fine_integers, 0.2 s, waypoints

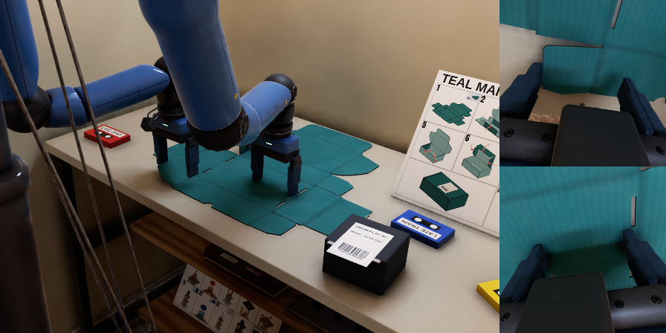R 523 -51 15, 0 0 -100, 0 -100 0, 94. L 398 143 39, 0 -4 -100, 0 -100 4, 94. Base. Camera -430 -801 680, 67 58 -46, 66 -75 2
52258,-5112,1489,31412,59,33,9369,39839,14325,3898,31029,-19,2,9400,0,0,0

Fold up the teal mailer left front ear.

52159,-5175,466,31396,8,-26,9400,40135,13117,5273,30883,-83,-11,9400,45,-19,-2
